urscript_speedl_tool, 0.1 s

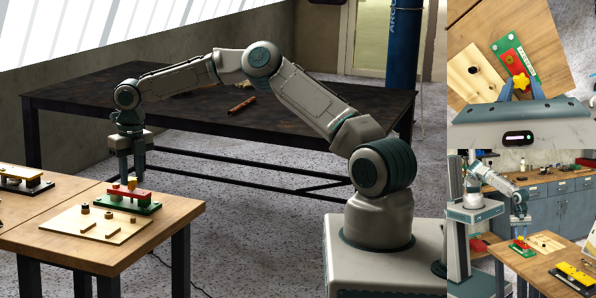R -230 654 1817, 0 100 1, 78 0 63, 34. Camera 734, 0 30 95, 100 -1 0

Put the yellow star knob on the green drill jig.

speedl(in_tool([-0.004, -0.004, 0.000, -0.01, -0.01, 2.08]), a=5)
rq_move(203)
